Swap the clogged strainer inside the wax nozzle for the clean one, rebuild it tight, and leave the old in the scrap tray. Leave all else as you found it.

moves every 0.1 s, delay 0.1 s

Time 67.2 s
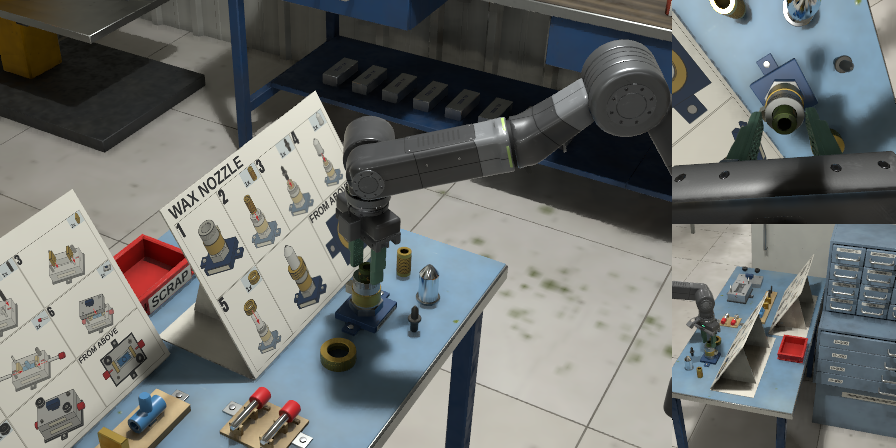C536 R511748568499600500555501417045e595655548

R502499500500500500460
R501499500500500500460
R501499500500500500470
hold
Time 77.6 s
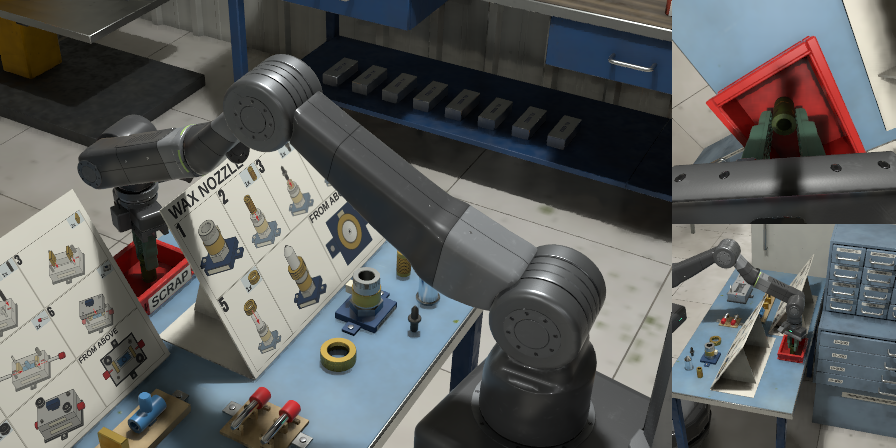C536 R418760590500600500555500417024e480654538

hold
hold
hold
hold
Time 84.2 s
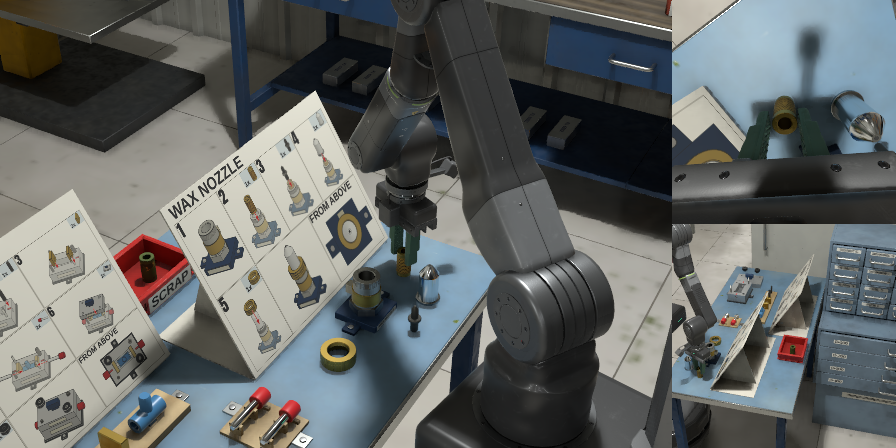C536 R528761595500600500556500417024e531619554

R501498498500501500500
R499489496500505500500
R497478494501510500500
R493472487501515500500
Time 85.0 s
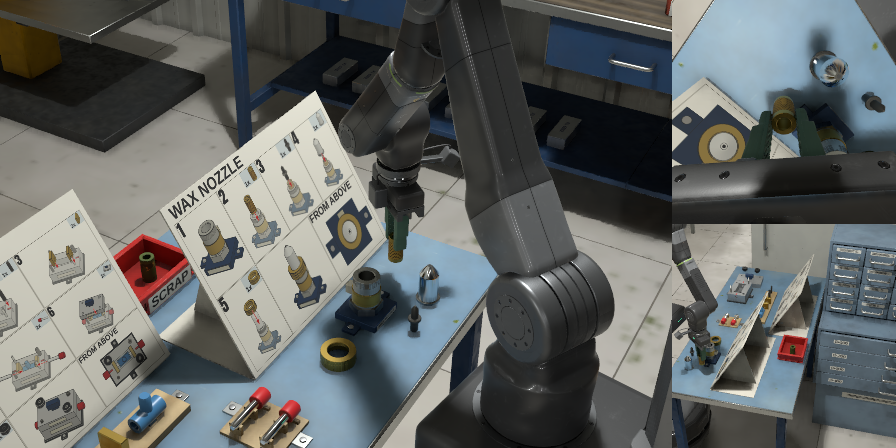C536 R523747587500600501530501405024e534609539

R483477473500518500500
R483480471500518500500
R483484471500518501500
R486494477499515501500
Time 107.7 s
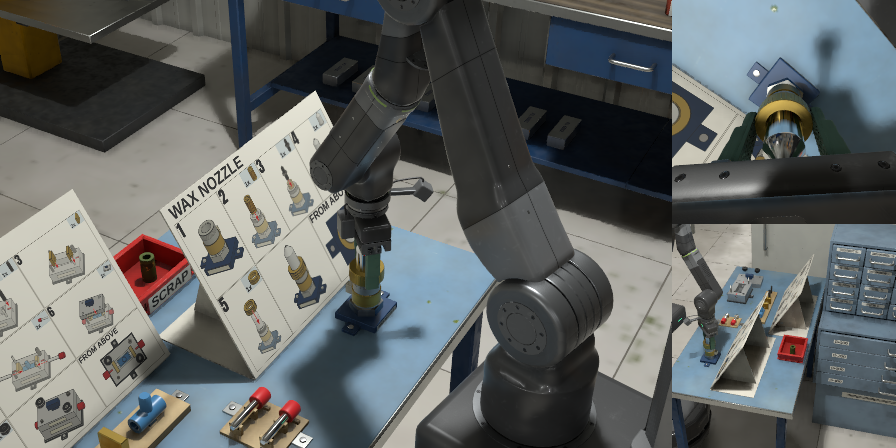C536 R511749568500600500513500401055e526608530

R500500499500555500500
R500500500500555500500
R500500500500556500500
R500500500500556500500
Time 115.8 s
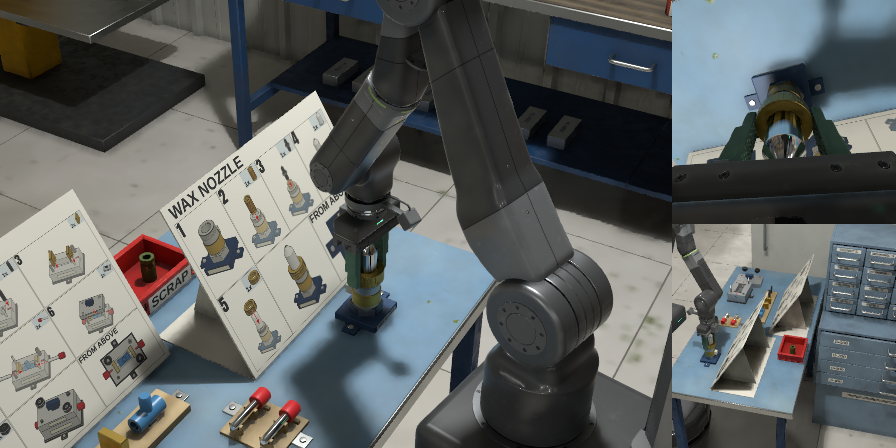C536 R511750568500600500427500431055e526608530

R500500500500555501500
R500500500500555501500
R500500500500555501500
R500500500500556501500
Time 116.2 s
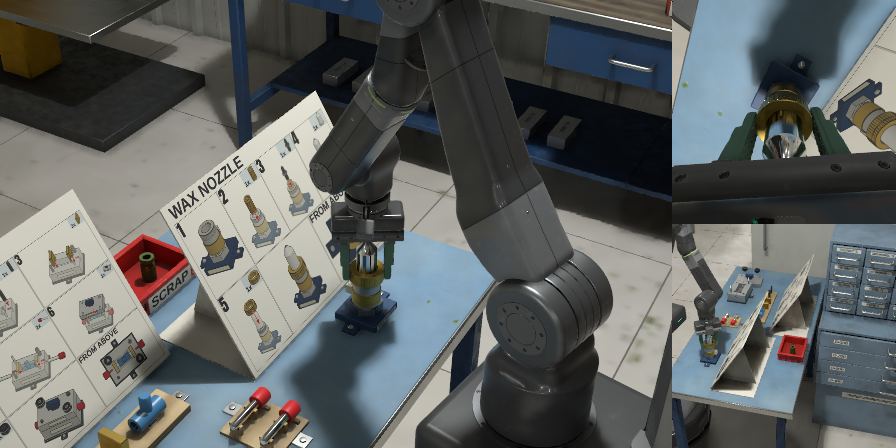C536 R511750568500600500400500508055e526608530

R500500500500556500500
R500500500500555500500
R500500500500555500500
R500500500500555500500
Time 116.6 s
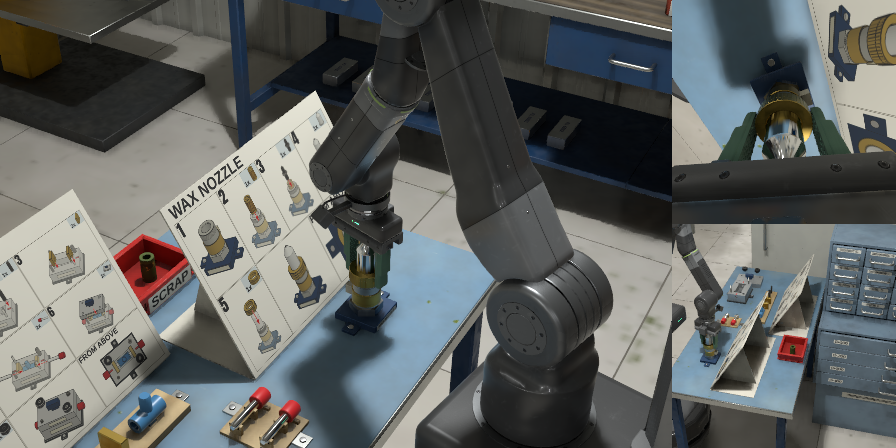C536 R511750568500600500439500579055e526608530

R500500500500555500500
R500500500500555500500
R500500499500555500500
R501500499500551500515
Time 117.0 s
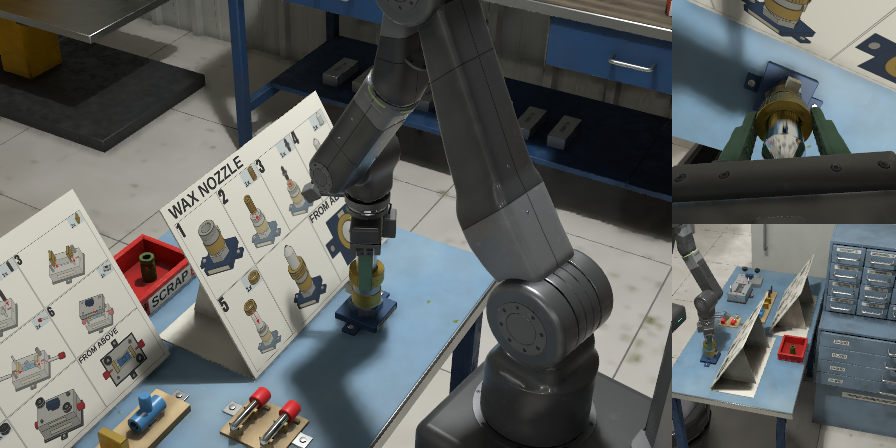C536 R511750568500600500518500598055e526608530

R501500499500532500500
R501500499500512500500
hold
R500499500500496500500
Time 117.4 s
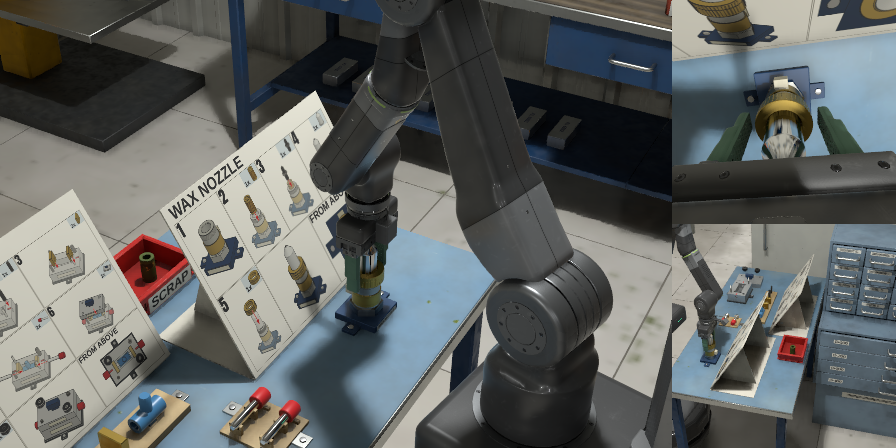C536 R511750568500600500555500584070e526608530

R500499500500476500500
R500499499500456500500
R501500499501446500500
R501500499500445500500
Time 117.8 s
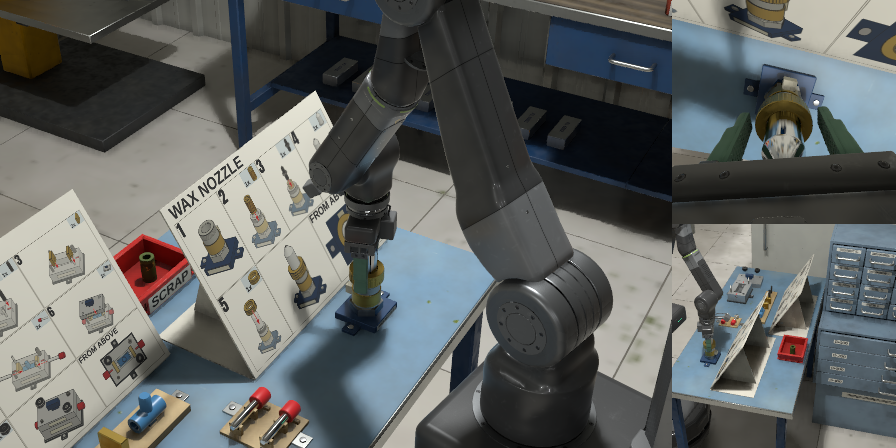C536 R511750568500600500513500599070e526608530

R501499499500445500500
R500499500500445501500
R500500499500445500500
R500500500500445500500
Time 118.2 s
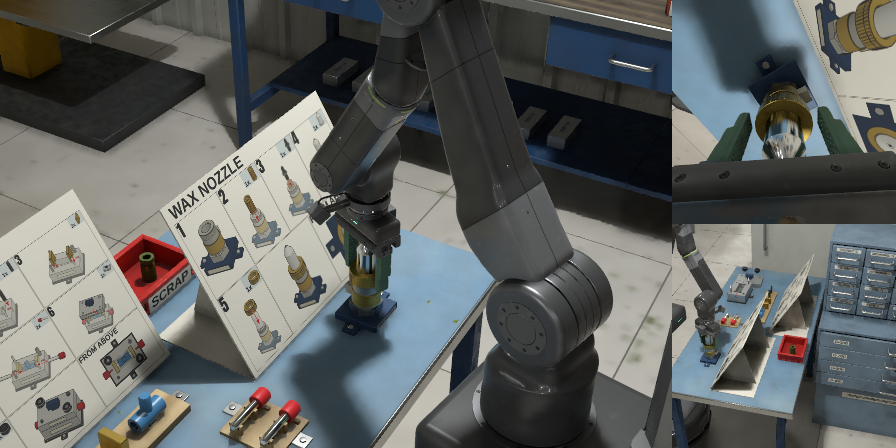C536 R511750568500600500443500582070e526608530

R501499499500445500500
R501499499500445500500
R501500499500445500500
R500500500500445500500
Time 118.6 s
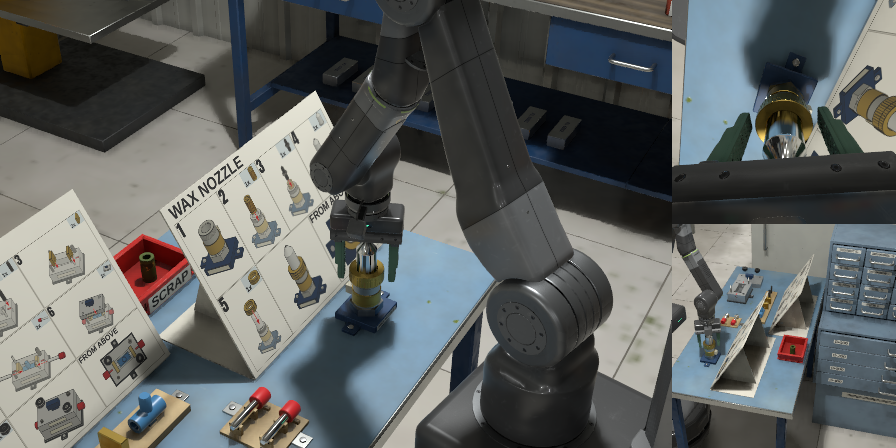C536 R511750568500600500400500502070e526608530

R500499500500445500500
R501499499500445500500
R501499499500445500500
R501500499500445500500
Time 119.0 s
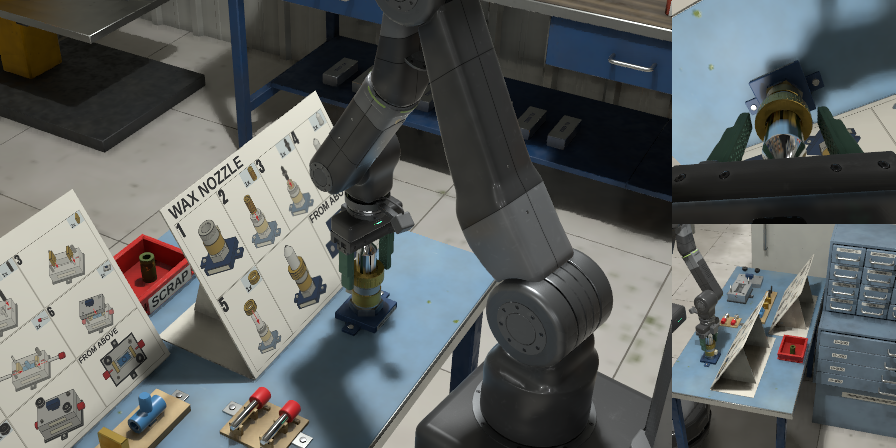C536 R511750568500600500431500427070e526608530

R500500500501445500500
R500500500501445500500
R500499499500445500500
R501499499500445500500
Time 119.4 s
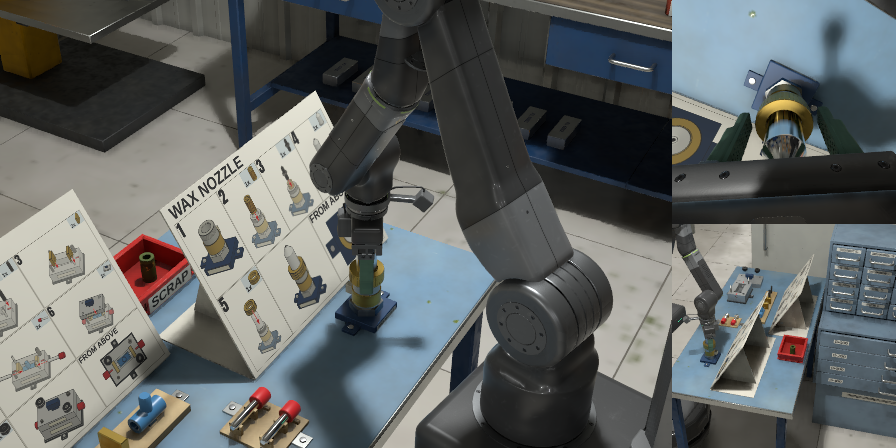C536 R511750568500600500508500400070e526608530

R501499499500445500500
R501500499500445500500
R500500500500445500500
R500499500500445500500
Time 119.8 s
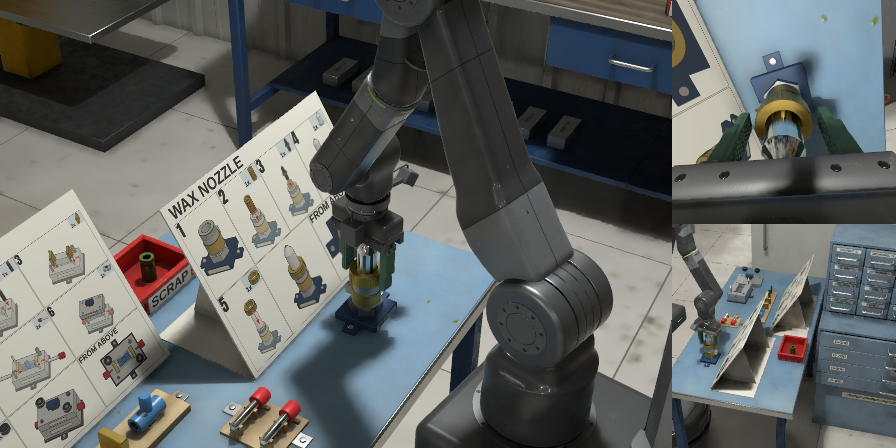C536 R511750568500600500579500439070e526608530

R501499499500444500500
R501499499500444500500
R501500499500445501500
R500500500500449501500
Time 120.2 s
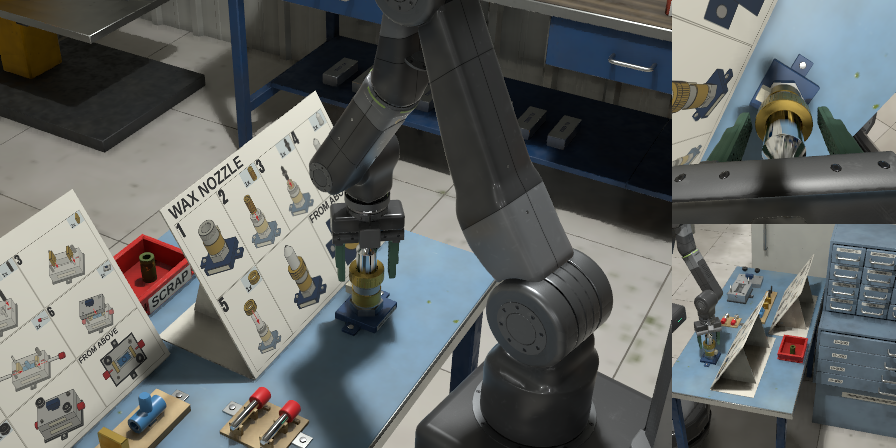C536 R511750568500600500598500519070e526608530

R500499500500468500500
R500499499
hold
R501500499501500500460
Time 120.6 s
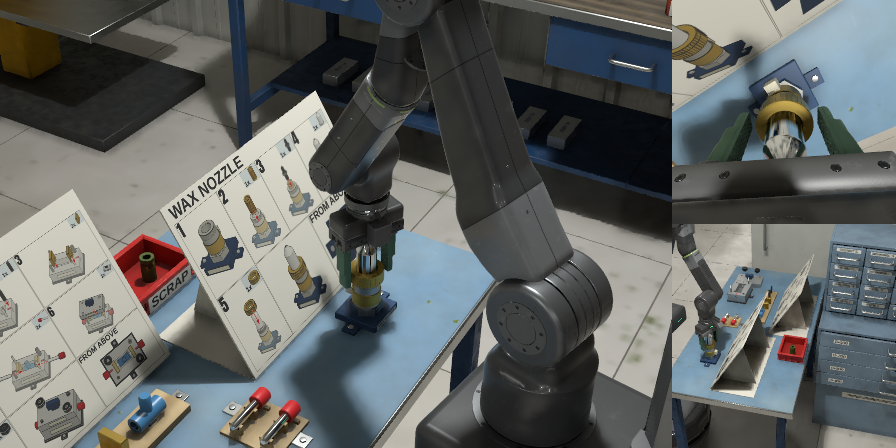C536 R511750568500600500584500555070e526608530

R501500500501500500460
R501499499500500500460
hold
hold
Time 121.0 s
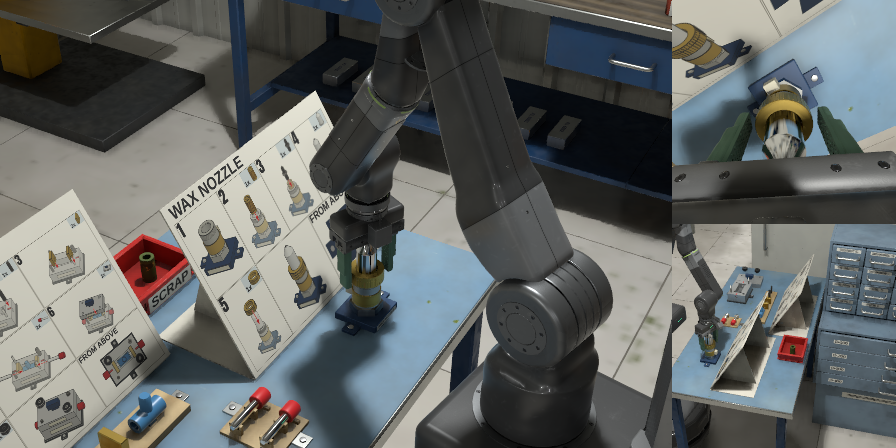C536 R511750568500600500584500555059e526608530

R500500500500500500460
R500500500500500500490
R500500500500500501490
R500500500500500501490
hold
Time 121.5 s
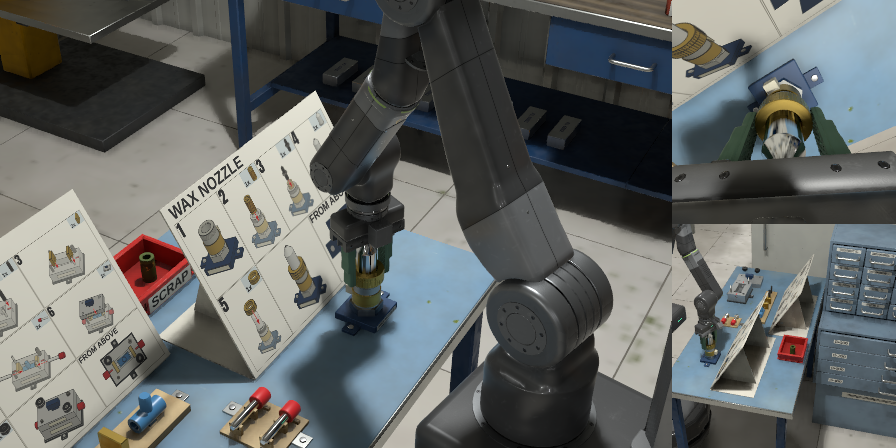C536 R511750568500600500584500555055e526608530

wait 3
R500500500500524500500
R500500500500547500500
R500500500500555500500
R500500500500555500500
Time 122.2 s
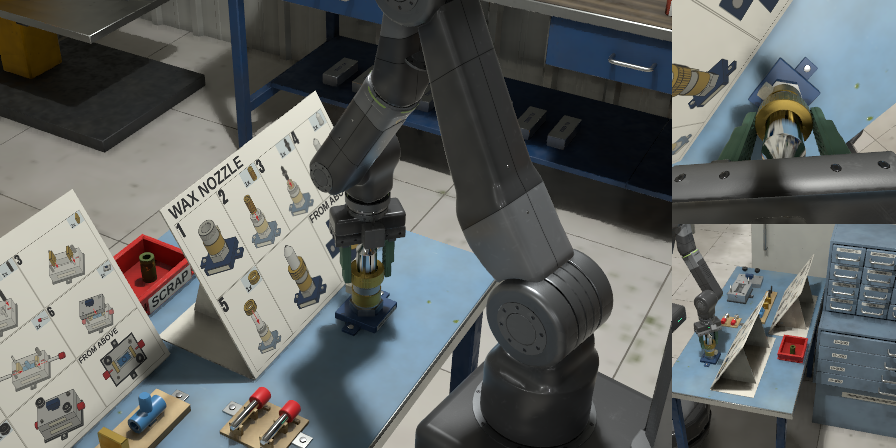C536 R511750568500600500599500513055e526608530

R500500500500555500500
R500500500500555500500
R500500500500556500500
R500500500500556500500
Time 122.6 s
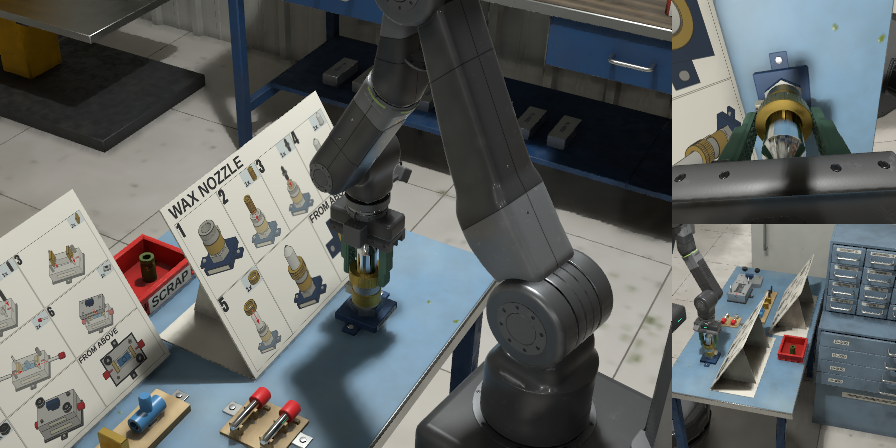C536 R511750568500600500576500435055e526608530

R500500500500555500500
R500500500500555500500
R500500500500555500500
R501500499500555500500
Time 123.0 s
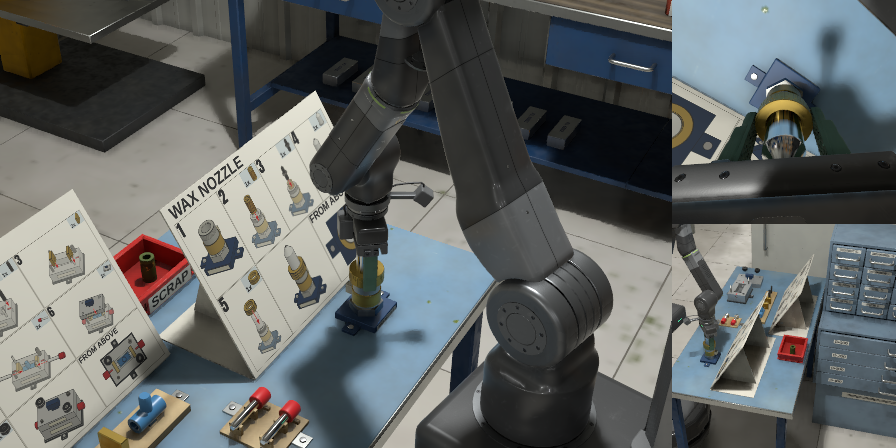C536 R511750568500600500502500400055e526608530

R501500499500555500500
R501500499500555500500
R500500499500555500500
R500500499500555500500
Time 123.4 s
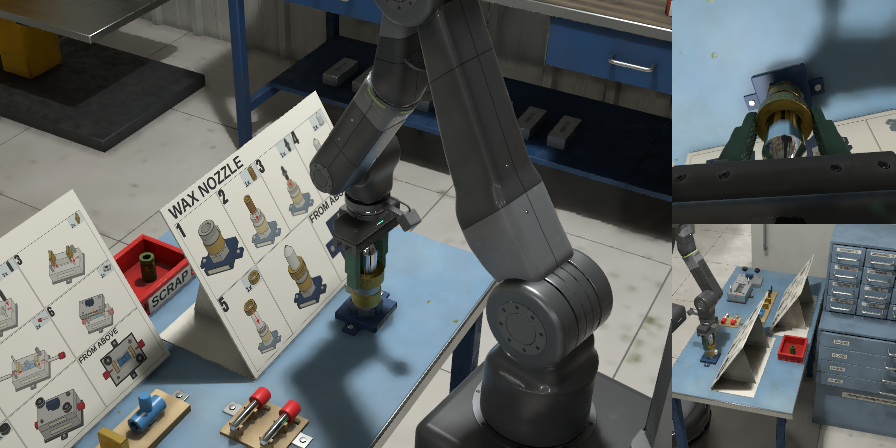C536 R511750568500600500428500431055e526608530

R500500499500555500500
R500500499500556500500
R500500499500556500500
R500500499500555500500
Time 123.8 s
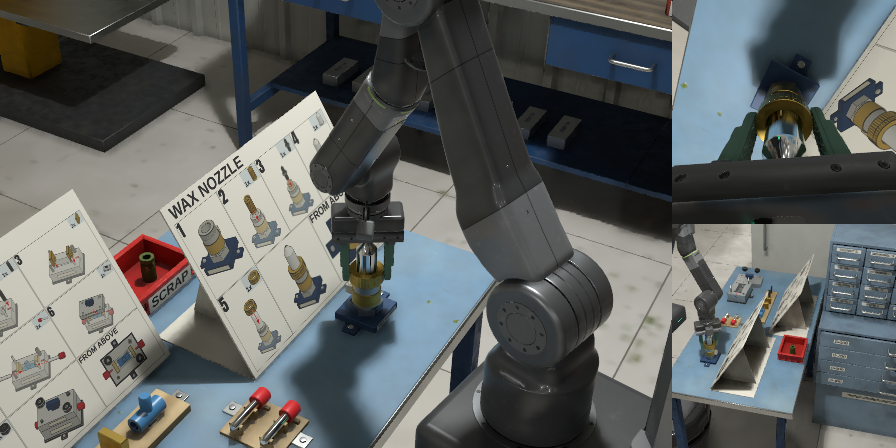C536 R511750568500600500400500508055e525608531

R500500499500555500500
R500500499500555500500
R500500499500555500500
R500500499500555500500
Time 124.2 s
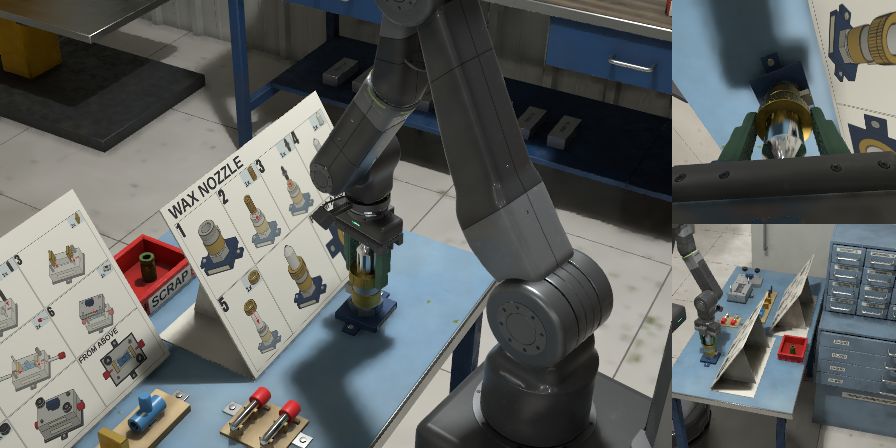C536 R511750568500600500439500579055e525608531

R500500499500555500500
R500500499500555500500
R500500499500555500500
R500500499500552500515
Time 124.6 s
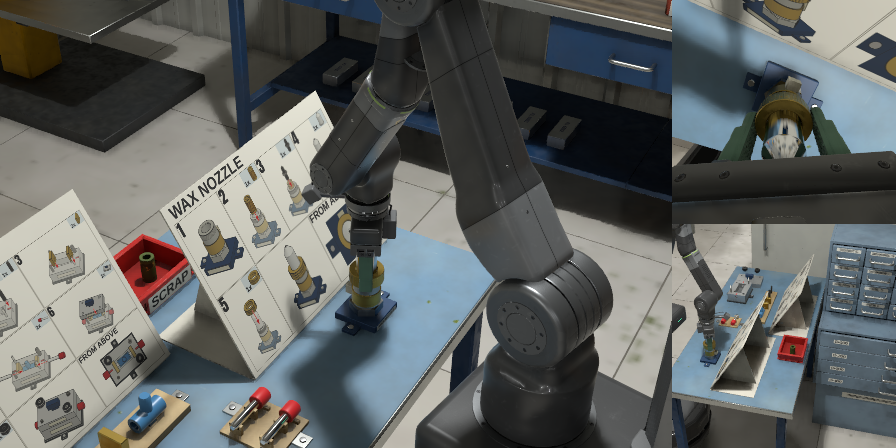C536 R511750568500600500508500600055e525608531

R500500500500532500500
R500500500500511500500
hold
hold
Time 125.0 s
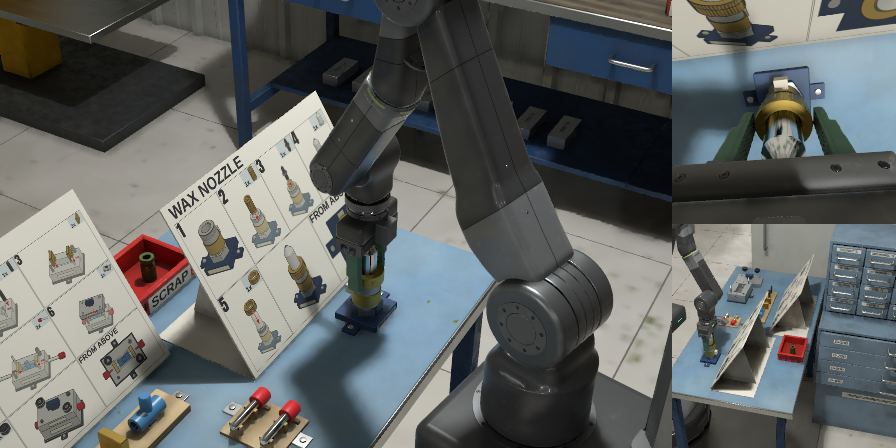C536 R511750568500600500555500584070e525608531

hold
R501499499500496500500
R501499499500477500500
R500499499500456500500
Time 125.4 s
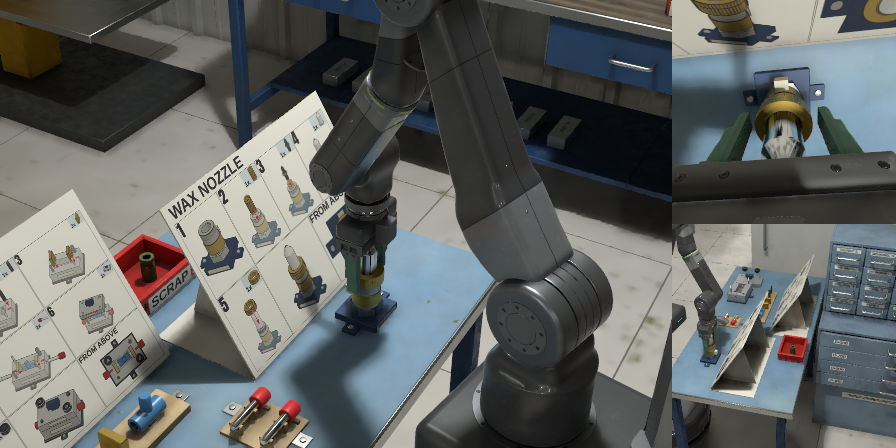C536 R511750568500600500548500587070e525608531

R500500499500446500500
R501500499500445501500
R501499499500445501500
R500499500500445500500
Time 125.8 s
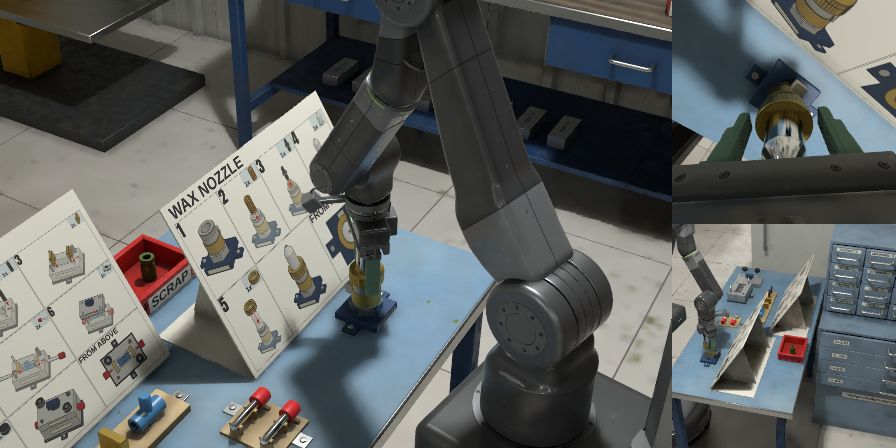C536 R511751568500600500471500596070e525608531

R500499500500445500500
R501500499500445500500
R501500499500445500500
R500500499500445500500
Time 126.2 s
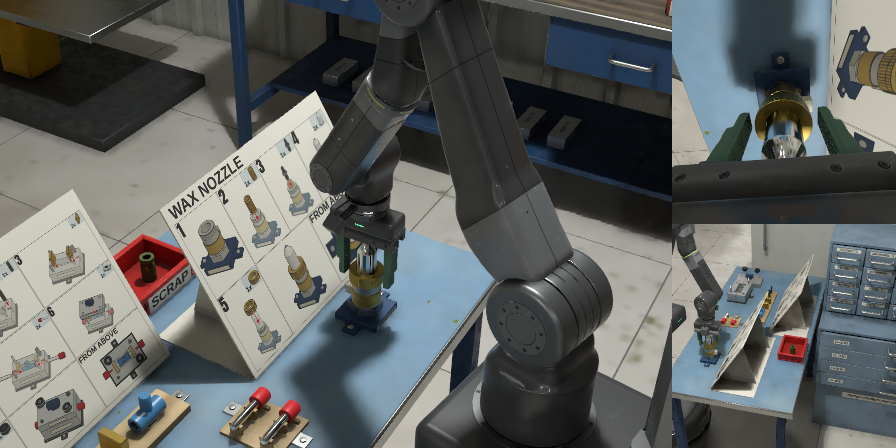C536 R511750568500600500410500543070e525608531

R500499500500445500500
R501499499501445500500
R501499499500445500500
R501500499500445500500
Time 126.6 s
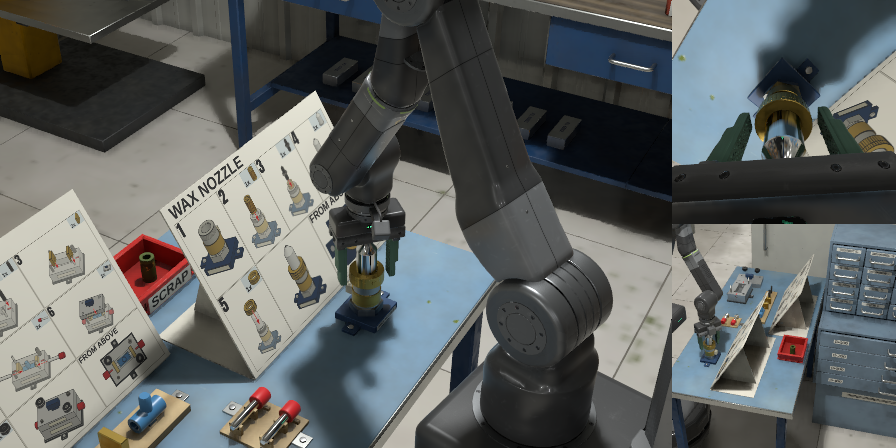C536 R511750568500600500404500471070e525608531

R500500500500445500500
R500499500500445500500
R500499500500445500500
R501500499500449500500
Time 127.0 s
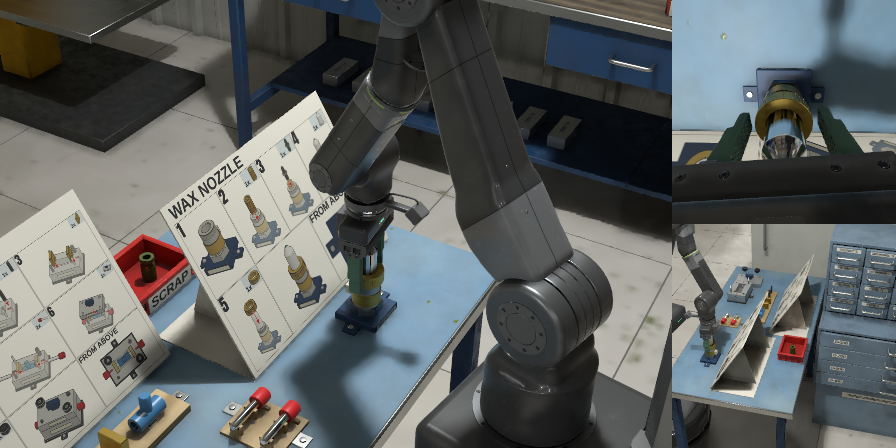C536 R511750568500600500467500406070e525608531

R501500499500468500500
hold
R501499499500498500500
R501499499500500500460
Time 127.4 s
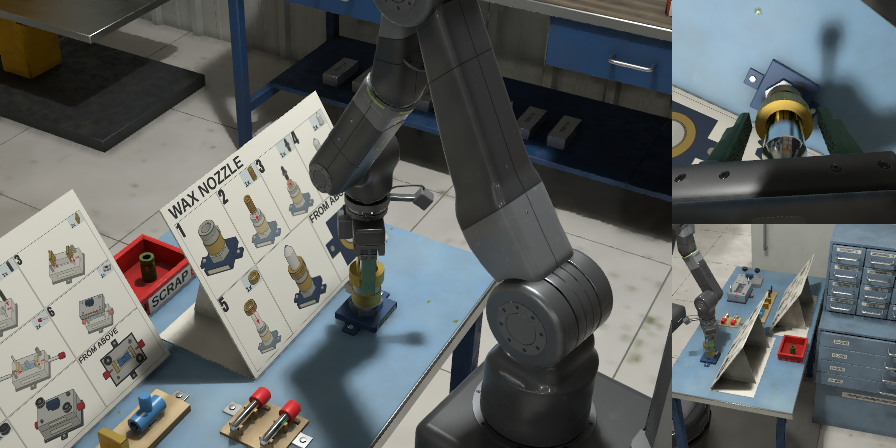C536 R511750568500600500505500400070e525608531

R500499499500500500460
R500500500501500500460
hold
R501499499500500500460
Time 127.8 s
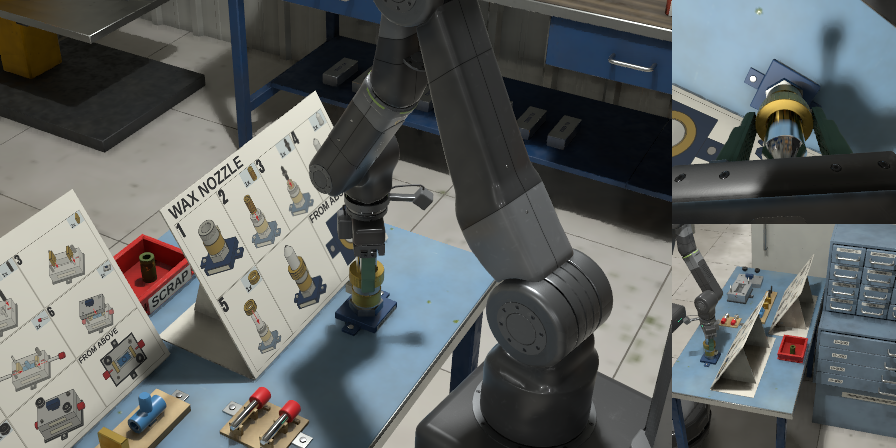C536 R511750568500600500506500400056e525608531

R501499499500500501490
R501499499500504501490
R501499499500524500490
R501499499500544500500
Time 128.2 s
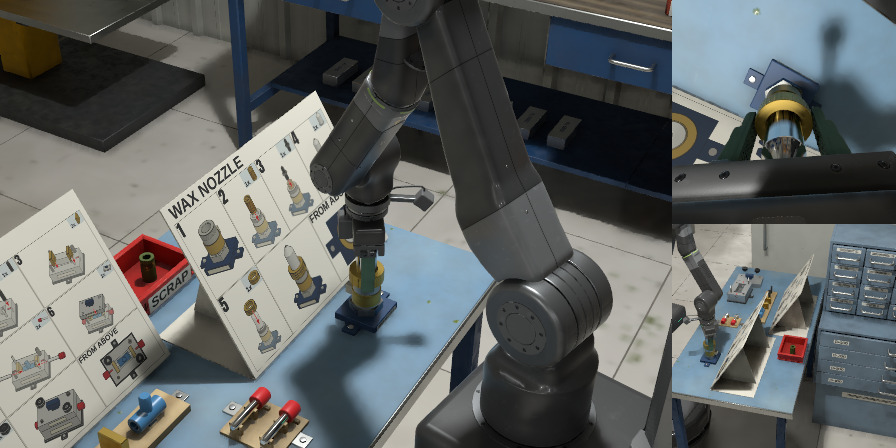C536 R511750568500600500503500400056e525608531

R501499499500553500500
R501499499500555500500
R501499499500555500500
R501499499500555500500
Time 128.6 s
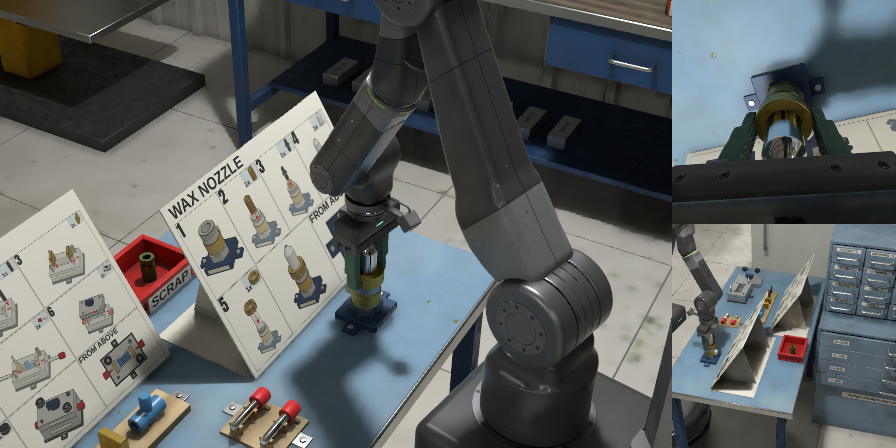C536 R511751568500600500427500431056e525608531

R500499499500555500500
R500499499500555500500
R500499499500555500500
R500499499500555500500
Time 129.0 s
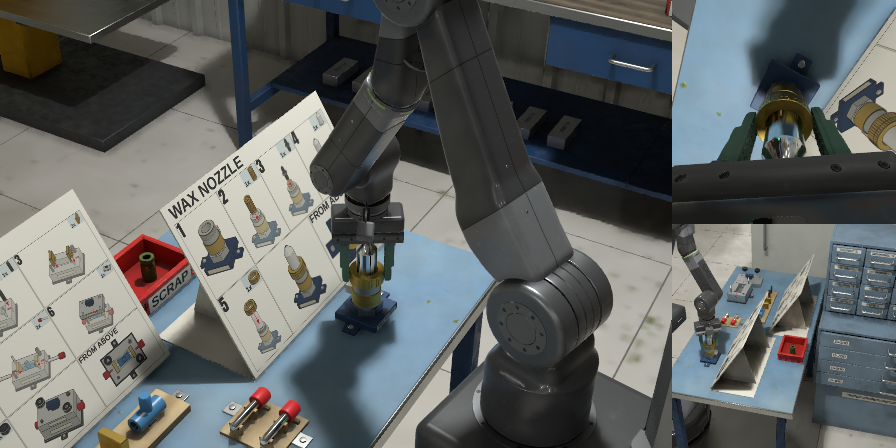C536 R511751568500600500400500497056e525608531

R500499499500555501500
R500499499500556501500
R500499499500556501500
R500499499500555501500
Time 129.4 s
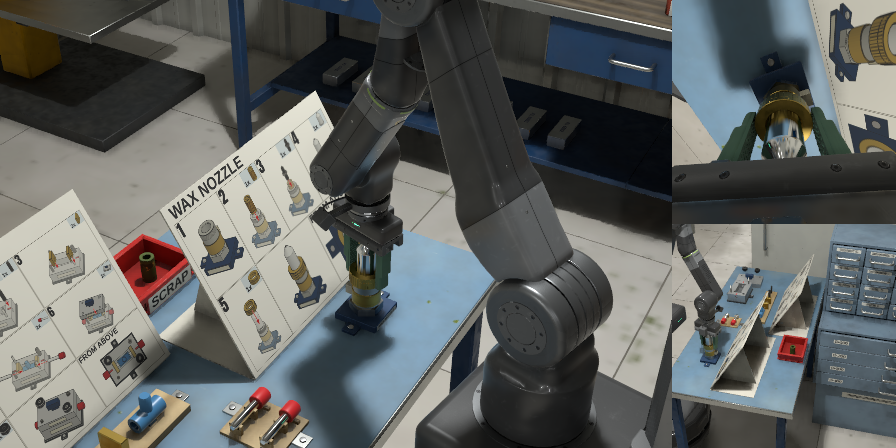C536 R511751568500600500439500580056e525608531

R500499499500555501500
R500499499500556500500
R500499499500556500500
R500500499500553500500
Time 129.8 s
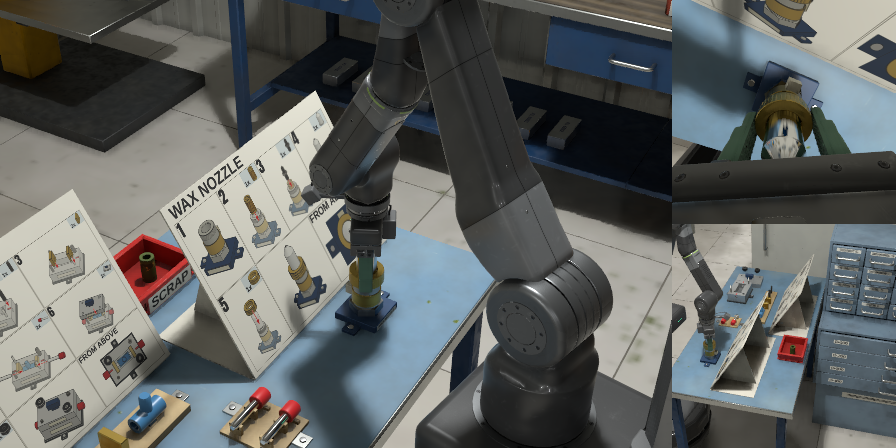C536 R511751568500600500517500599056e525608531

R501500499500535500500
hold
hold
hold
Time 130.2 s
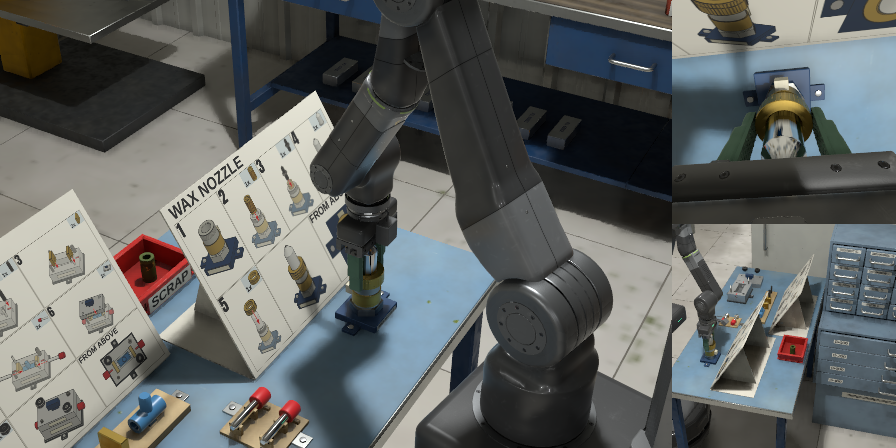C536 R511751568500600500553500585056e525608531

R500499499500502500516
hold
hold
hold
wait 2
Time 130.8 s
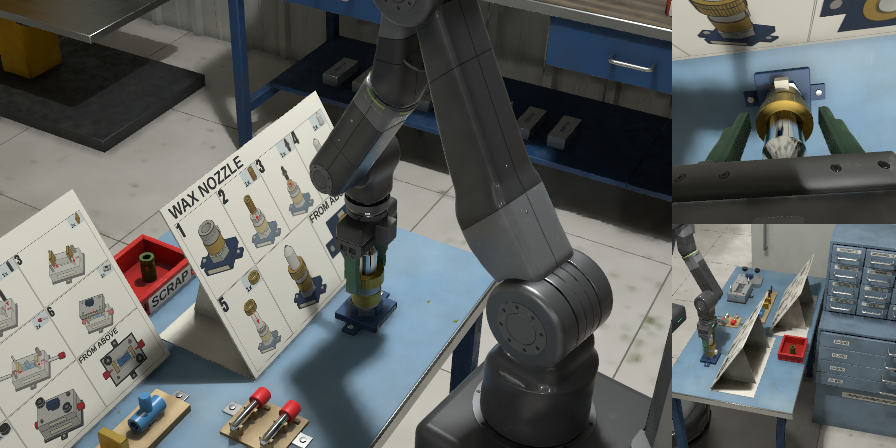C536 R511751568500600500554500584072e525608531

R501494500500500500538
R501484500
R501472499
R501460499
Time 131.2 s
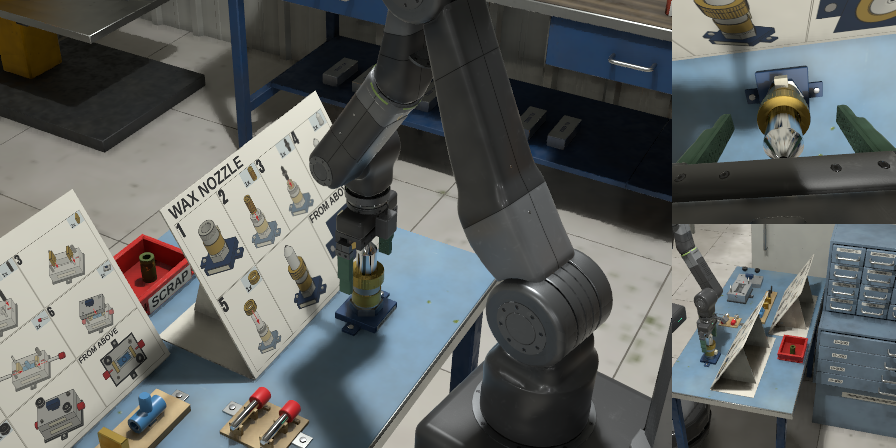C536 R511746568500600500554500584110e527607529

R501453499
R501452499
R500459499
R500469500
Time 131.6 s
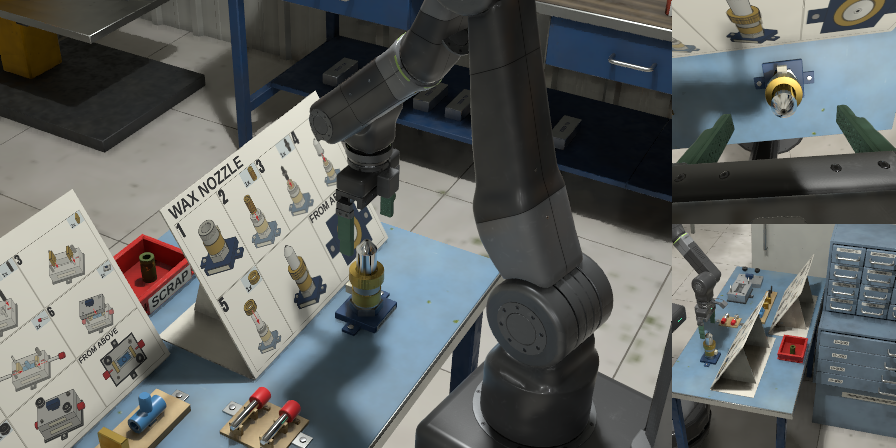C536 R511726568500600500554500584110e540599516

R500481500
R500492500
hold
hold
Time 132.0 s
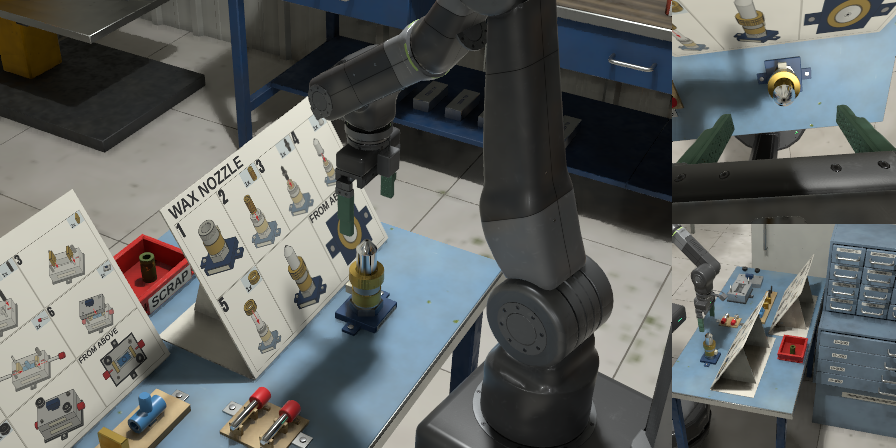C536 R511719568500600500554500584110e545596511

hold
hold
hold
hold
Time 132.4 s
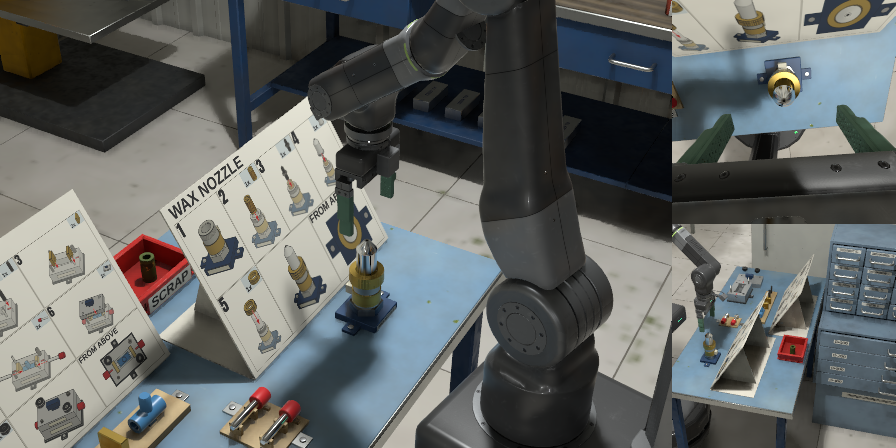C536 R511719568500600500554500584110e545596511

hold
hold
hold
hold
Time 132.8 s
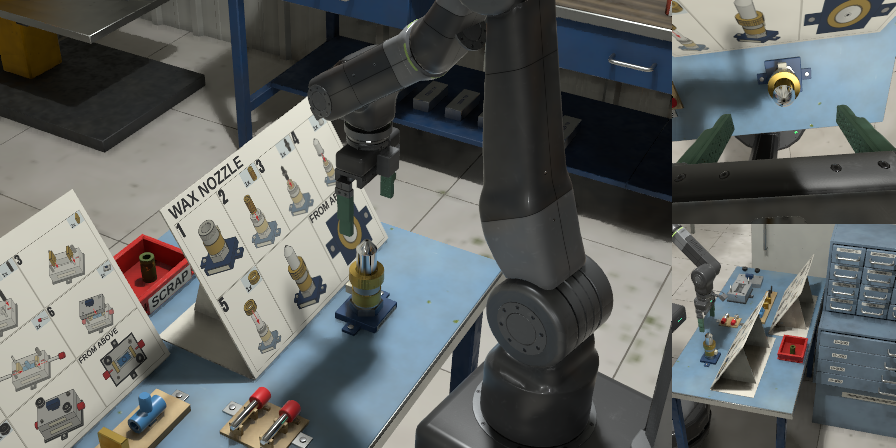C536 R511719568500600500554500584110e545596511

done
